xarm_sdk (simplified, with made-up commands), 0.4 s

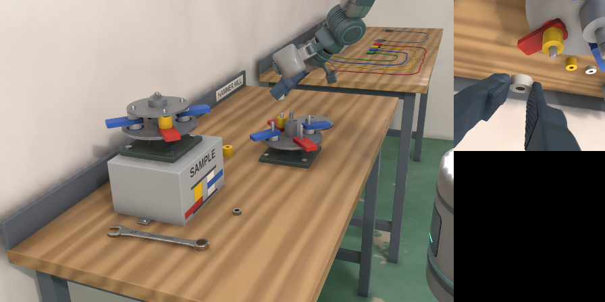R 587 -241 150, 69 2 -73, 8 99 10, 24. Camera 174 982 530, 39 -84 -39, -91 -40 -4
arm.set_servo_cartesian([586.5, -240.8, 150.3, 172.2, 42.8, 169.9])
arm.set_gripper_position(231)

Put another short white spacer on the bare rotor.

arm.set_servo_cartesian([504.2, -212.1, 138.1, 172.4, 42.3, 168.6])
arm.set_gripper_position(119)
